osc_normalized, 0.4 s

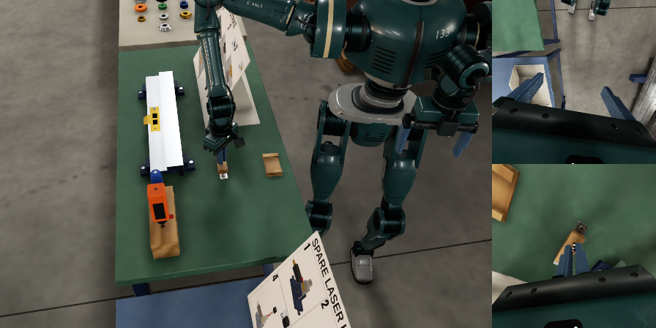R 192 -488 49, 1 0 -100, 86 -51 1, 8. L 442 -9 394, 0 0 -100, 0 100 0, 110. Base. Camera 1143 -355 1070, -68 -4 -74, -8 100 2

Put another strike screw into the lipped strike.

[-0.196, -0.398, 0.282, -0.008, 0.005, -0.336, 1.00, 0.000, 0.000, 0.000, 0.000, 0.000, 0.000, -1.00, 0.000, 0.000, 0.000]
